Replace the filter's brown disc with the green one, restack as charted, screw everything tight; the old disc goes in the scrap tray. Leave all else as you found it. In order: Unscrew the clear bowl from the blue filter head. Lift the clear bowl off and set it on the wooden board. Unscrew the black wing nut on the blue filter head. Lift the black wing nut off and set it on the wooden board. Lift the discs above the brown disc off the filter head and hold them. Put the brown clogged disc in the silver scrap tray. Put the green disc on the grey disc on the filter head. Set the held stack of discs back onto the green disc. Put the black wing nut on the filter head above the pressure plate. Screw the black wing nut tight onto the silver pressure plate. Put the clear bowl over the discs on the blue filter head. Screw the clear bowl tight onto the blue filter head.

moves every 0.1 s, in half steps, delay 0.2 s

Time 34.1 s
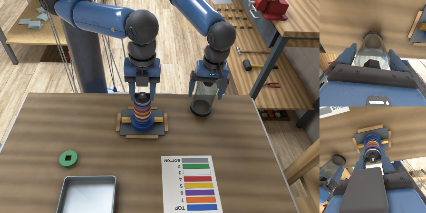C549 R491628368500600500400500499047e429578418 L545642385501600501401501511090e509565454

R500500500500394500500 L500430500
R500500500500400500511 L500416500
R500500500500432500500 L500426500500500500500
R500500500500470500500 L500446500
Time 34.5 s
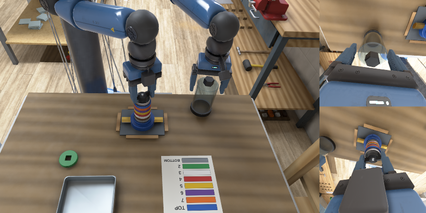C549 R491628368500600500415500448047e429578418 L545633385501600500401501511090e509567456

R500500500500490500500 L500472500
hold
hold
hold
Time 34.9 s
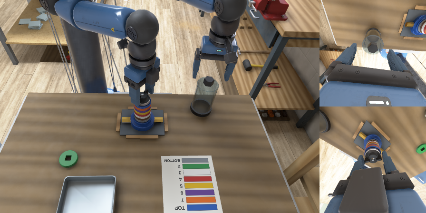C549 R491628368500600500436500423058e429578418 L545620385501600500401501511090e508567456

hold
R481484518
R460472527
R439482500 L499498501
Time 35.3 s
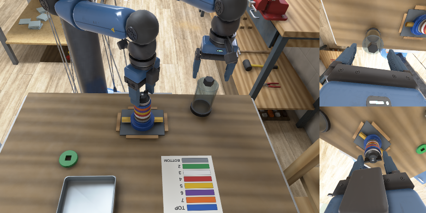C549 R491627369500600500436500423058e429578418 L545620385501600500401501511090e509567456

R432494463
R465500437
R513500424
R554500438
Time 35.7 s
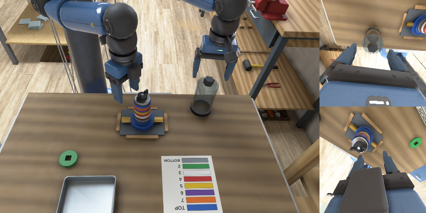C549 R478624366500600500436500423058e422581421 L545620385501600500401501511090e509567456

R576500464
R568498507
R541496546
R495496568499498499500
